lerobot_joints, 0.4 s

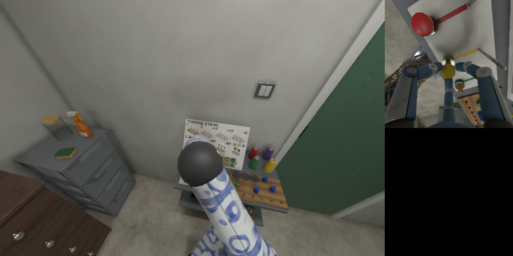R joints -65 40 -36 113 37 39 54, 402 247 62, 0 -1 -100, 66 -75 1, 30, tips 0 -23 145, 19 12 146, -20 12 146. Torso joints 551. Base. Camera 21 177 785, 73 23 -65, 30 -95 0
{"j1.pos": -65.2, "j2.pos": 40.5, "j3.pos": -36.4, "j4.pos": 113.4, "j5.pos": 37.0, "j6.pos": 38.8, "j7.pos": 54.0, "grip.pos": 21, "thumb_x.pos": 0.0, "thumb_y.pos": -22.5, "thumb_z.pos": 145.2, "index_x.pos": 19.0, "index_y.pos": 12.5, "index_z.pos": 146.1, "middle_x.pos": -20.5, "middle_y.pos": 11.5, "middle_z.pos": 145.8, "t1.pos": 551.5, "forward.pos": 0.0, "left.pos": 0.0, "turn_left.pos": 0.0}

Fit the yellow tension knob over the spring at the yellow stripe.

{"j1.pos": -56.1, "j2.pos": 37.0, "j3.pos": -25.1, "j4.pos": 113.5, "j5.pos": 26.2, "j6.pos": 35.4, "j7.pos": 13.0, "grip.pos": 21, "thumb_x.pos": 0.0, "thumb_y.pos": -21.3, "thumb_z.pos": 144.8, "index_x.pos": 19.1, "index_y.pos": 12.5, "index_z.pos": 146.1, "middle_x.pos": -20.7, "middle_y.pos": 11.5, "middle_z.pos": 145.8, "t1.pos": 551.1, "forward.pos": 0.0, "left.pos": 0.1, "turn_left.pos": 0.0}
